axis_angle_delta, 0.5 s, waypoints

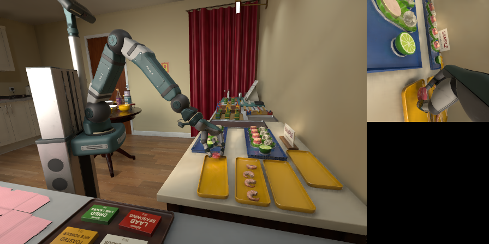R 556 -287 34, 4 -50 -87, 100 9 -1, 16, tips 15 24 124, 15 68 126, 6 44 69. Base. Camera 354 -909 314, 13 97 -23, 99 -14 -4

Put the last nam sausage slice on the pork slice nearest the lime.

position: 1.1 12.3 4.0; rotation: 0.00 -0.02 1.00 11.8; gripper: 0.2; thumb: 0.1 0.6 -0.1; index: 0.1 -0.5 -0.1; middle: 0.0 0.0 0.0
base: 0.0 0.0 0.0
